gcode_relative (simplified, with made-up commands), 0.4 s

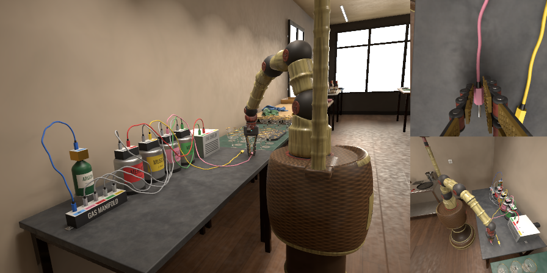R 463 -494 781, 1 -1 -100, 97 22 1, 16. Base. Camera -141 1105 1265, 50 -84 -21, -87 -50 -6

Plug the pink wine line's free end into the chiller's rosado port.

G91 G1 X-1.5 Y0.6 Z29.8 A2.7 B-2.2 C-2.6 S0.0
